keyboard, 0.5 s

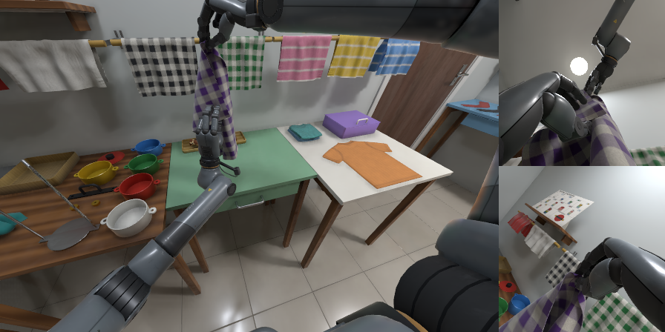R -106 35 533, -59 72 37, -61 -70 37, 0, tips 17 42 121, 24 56 124, 6 54 123, -14 43 57. L -101 217 508, 13 -58 81, 9 82 57, 34, tips 17 -24 123, 26 -74 125, 6 -74 124, -13 -40 65. Base. Head -17 40. Camera 1318, 0 64 77, 100 0 0

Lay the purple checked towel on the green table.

L> d1 x23 thumb 0 -2 1 index -1 7 -2 middle 0 6 0 ring 0 0 -5
